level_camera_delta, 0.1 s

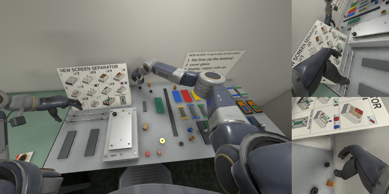R -53 521 573, 14 95 28, -90 0 43, 45, tips 14 17 124, 23 77 125, 6 77 125, -10 40 66, -21 39 60. L -393 450 246, 0 100 0, -69 0 -72, 86, tips 15 4 125, 23 -97 126, 7 -97 125, -10 -40 66, -22 -39 60. Base. Head -6 52. Camera 622, 0 79 62, 100 0 0

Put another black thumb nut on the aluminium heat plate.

R501539502500499500499t500500500i500500500l499500499 L500500500500500500499t500500500i500500500m500501500r500500500l500500500 B500500500
